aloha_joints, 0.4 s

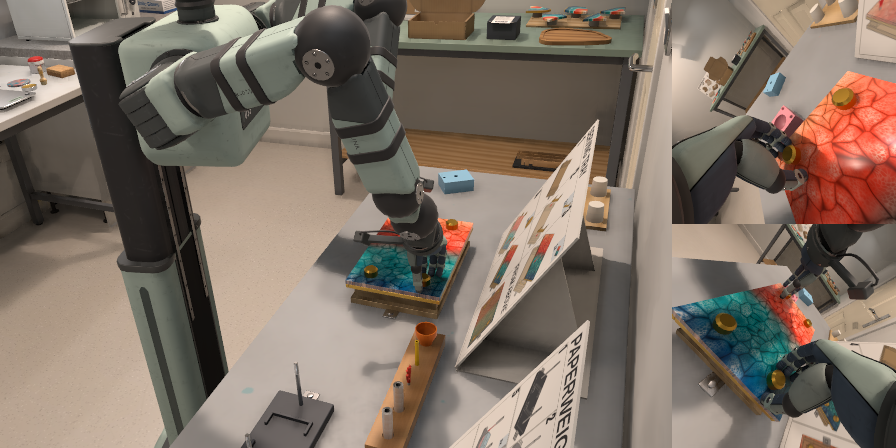R joints 117 17 7 108 -23 -8 -87, 432 -122 66, 0 0 -100, 19 98 0, 36, tips 12 15 104, 18 63 106, 4 64 105, -10 64 103. L joints 107 -16 45 103 75 -15 97, 381 92 66, -2 0 -100, -19 -98 1, 36, tips 13 -15 104, 18 -63 105, 4 -64 105, -11 -64 102. Torso joints 776. Base. Camera 497 -1035 700, -19 85 -49, 98 18 -7
[1.872, -0.282, 0.784, 1.796, 1.303, -0.253, 1.693, 0.45, 0.013, -0.015, 0.104, 0.018, -0.063, 0.105, 0.004, -0.064, 0.105, -0.011, -0.064, 0.102, 2.038, 0.291, 0.120, 1.888, -0.408, -0.141, -1.527, 0.45, 0.012, 0.015, 0.104, 0.018, 0.063, 0.106, 0.004, 0.064, 0.105, -0.010, 0.064, 0.103, 0.776, 0.000, 0.000, 0.000]

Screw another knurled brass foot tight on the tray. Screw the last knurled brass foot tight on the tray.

[1.819, -0.232, 0.717, 1.481, 1.251, -0.740, 2.084, 0.45, 0.013, -0.014, 0.105, 0.018, -0.063, 0.105, 0.004, -0.064, 0.105, -0.011, -0.064, 0.102, 1.940, 0.100, 0.063, 1.530, -0.545, -0.768, -1.950, 0.44, 0.012, 0.015, 0.104, 0.018, 0.064, 0.106, 0.004, 0.064, 0.105, -0.010, 0.063, 0.102, 0.777, 0.000, 0.000, 0.000]
